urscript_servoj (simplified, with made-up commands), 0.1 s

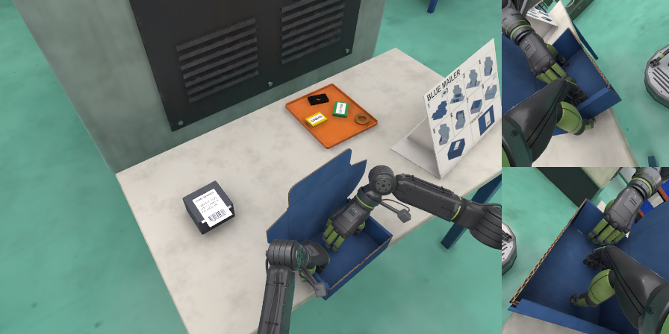R joints 65 19 -55 68 87 -80 -54, 543 -37 17, 1 1 -100, -4 100 1, 71, tips 16 3 124, 21 88 125, 4 88 125, -12 90 122, -27 89 109. L joints 67 33 -61 84 89 -78 -42, 513 110 25, 0 10 -100, -8 99 10, 33, tips 15 -24 124, 21 -72 126, 4 -72 125, -12 -69 122, -27 -71 109. Torso joints 314. Base. Camera 223 414 989, 56 -29 -77, -52 -85 -6
right: servoj([1.1370, 0.3268, -0.9569, 1.1870, 1.5186, -1.4022, -0.9356])
right: rq_move(67)
right: set_thumb([0.016, 0.003, 0.124])
right: set_index([0.021, 0.088, 0.125])
right: set_middle([0.004, 0.088, 0.125])
right: set_ring([-0.012, 0.090, 0.122])
right: set_little([-0.027, 0.089, 0.109])
left: servoj([1.1689, 0.5812, -1.0690, 1.4615, 1.5574, -1.3690, -0.7335])
left: rq_move(168)
left: set_thumb([0.015, -0.024, 0.124])
left: set_index([0.021, -0.072, 0.126])
left: set_middle([0.004, -0.072, 0.125])
left: set_ring([-0.012, -0.069, 0.122])
left: set_little([-0.027, -0.071, 0.109])
set_torso([0.314])
set_base([0.000, 0.000, 0.0000])

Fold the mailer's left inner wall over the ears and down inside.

right: servoj([1.1161, 0.3286, -0.9596, 1.1744, 1.5180, -1.3909, -0.9587])
right: rq_move(73)
right: set_thumb([0.015, 0.005, 0.125])
right: set_index([0.021, 0.089, 0.125])
right: set_middle([0.004, 0.088, 0.126])
right: set_ring([-0.012, 0.089, 0.122])
right: set_little([-0.028, 0.092, 0.108])
left: servoj([1.1665, 0.5846, -1.0618, 1.4545, 1.5676, -1.3699, -0.7443])
left: rq_move(177)
left: set_thumb([0.015, -0.028, 0.124])
left: set_index([0.021, -0.072, 0.125])
left: set_ring([-0.012, -0.068, 0.122])
left: set_little([-0.027, -0.067, 0.109])
